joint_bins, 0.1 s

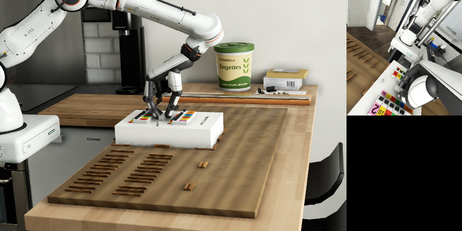R joints -12 43 69 -42 133 144, 573 116 100, -2 -2 -100, -100 2 2, 9, tips 22 54 176, 34 84 178, 9 84 177, -15 61 79, -31 60 72. Torso joints 582. Base. Camera 1034 -1577 544, -24 94 -25, 97 24 -4

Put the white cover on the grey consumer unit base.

128 128 128 128 128 128 0 126 112 138 129 136 132 129 137 133 128 128 128 128 128 128 128 128 128 128
